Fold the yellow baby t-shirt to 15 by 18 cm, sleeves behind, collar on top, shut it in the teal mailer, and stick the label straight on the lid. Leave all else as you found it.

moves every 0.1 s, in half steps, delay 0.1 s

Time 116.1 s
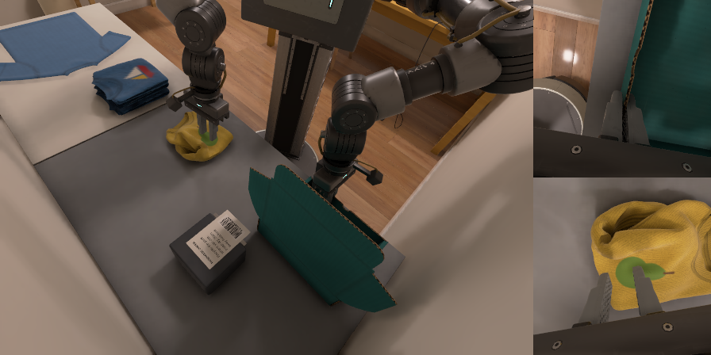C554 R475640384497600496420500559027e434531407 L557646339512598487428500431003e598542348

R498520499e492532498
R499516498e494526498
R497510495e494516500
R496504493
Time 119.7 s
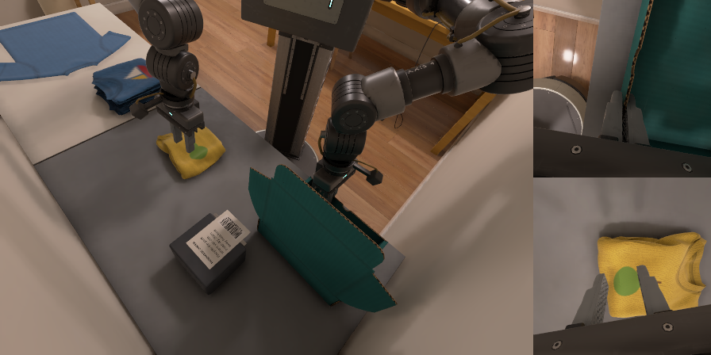C554 R462630367495600495424500565036e430529410 L557646339512598487428500431003e598542348

R502462523499512502500
R502474515500510500500
R500488508500506500500
R499496502500502500503
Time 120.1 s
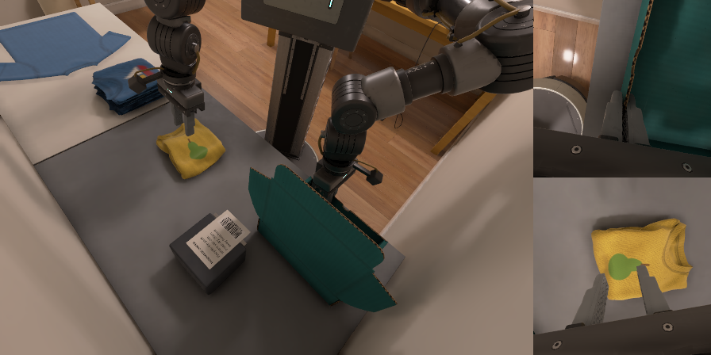C554 R463621372494600494430500571036e428522414 L557646339512598487428500431003e598542348

hold
hold
hold
hold
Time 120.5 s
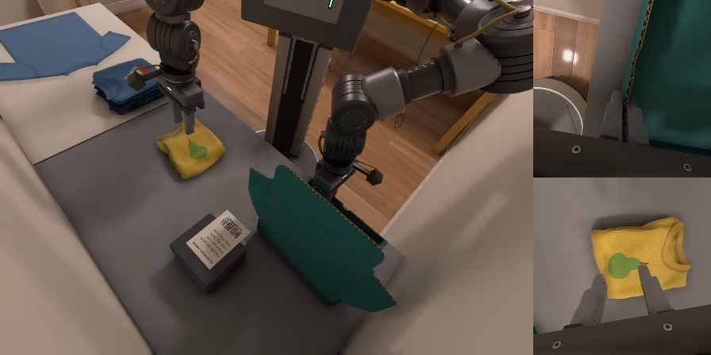C554 R463621372494600494431500572039e428522414 L557646339512598487428500431003e598542348

hold
R507508498499500502500
R514516493497500503503
R523530490497500505500
R531540485497500505500
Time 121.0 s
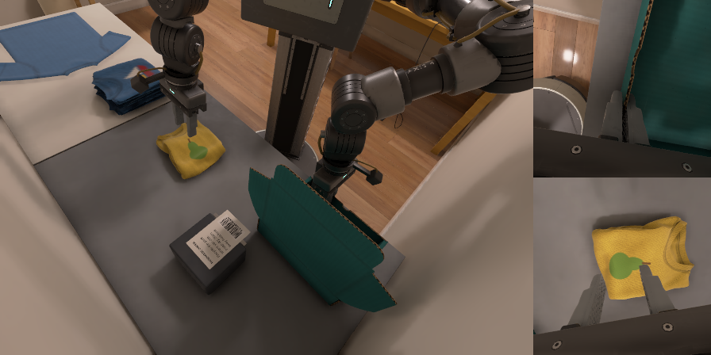C554 R464623372493600493431500572042e429523412 L557646339512598487428500431003e598542348

R535548485497500505500
R533550484495500505503
R526550488495500505500e536532474
R517546492495500503500
